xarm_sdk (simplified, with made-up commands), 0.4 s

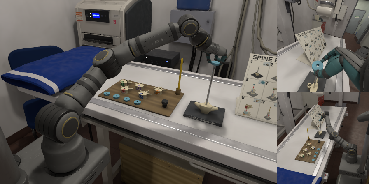R 549 -382 270, 56 0 -83, 0 -100 0, 20, tips 14 15 105, 12 57 105, 5 38 54. Base. Camera -239 -436 515, 78 41 -47, 47 -88 1
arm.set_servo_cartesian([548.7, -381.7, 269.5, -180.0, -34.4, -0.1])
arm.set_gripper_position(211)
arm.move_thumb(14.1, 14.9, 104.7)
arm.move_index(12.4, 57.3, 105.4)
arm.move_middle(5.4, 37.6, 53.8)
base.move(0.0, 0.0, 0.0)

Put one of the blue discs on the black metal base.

arm.set_servo_cartesian([548.0, -381.0, 261.2, -179.9, -34.5, -0.1])
arm.set_gripper_position(53)
arm.move_thumb(14.5, 20.7, 103.9)
arm.move_index(13.1, 52.0, 104.4)
arm.move_middle(5.4, 37.6, 54.0)
base.move(-0.2, 0.0, 0.0)
